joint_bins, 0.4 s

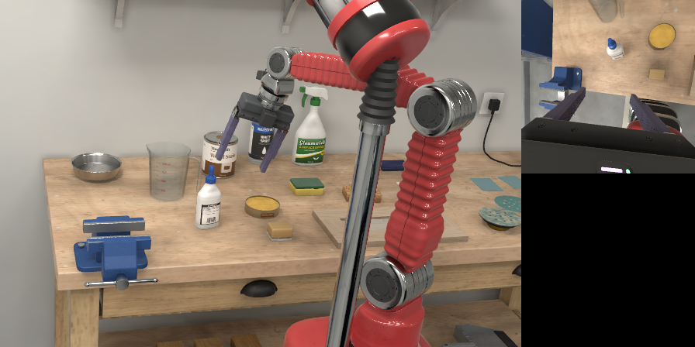R joints -30 -9 107 8 66 33, 392 262 262, 17 26 -95, -5 -96 -27, 106. Camera -1316 816 999, 87 -31 -39, -29 -95 11

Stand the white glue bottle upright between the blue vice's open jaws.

118 140 138 87 86 116 211
